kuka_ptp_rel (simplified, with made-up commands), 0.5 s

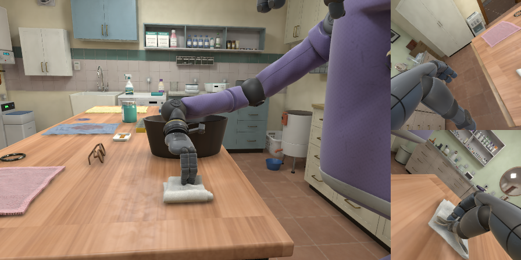R joints 26 50 -29 79 109 -70 -83, 448 -320 27, 6 29 -95, 19 94 30, 0, tips 17 34 106, 26 43 107, 7 43 107. L joints 114 6 -85 104 75 -97 97, 411 -50 355, 0 0 -100, -100 0 0, 83, tips 17 11 104, 26 -92 107, 7 -92 107. Torso joints 426. Camera 647 181 274, -39 -89 -23, -92 40 2

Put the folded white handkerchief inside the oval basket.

R: GRIP(36.4)
R: SET_thumb({thumb_x -1.0, thumb_y -27.6, thumb_z 4.5})
R: SET_index({index_x 0.0, index_y 24.8, index_z 3.3})
R: SET_middle({middle_x 0.0, middle_y 21.6, middle_z 0.9})
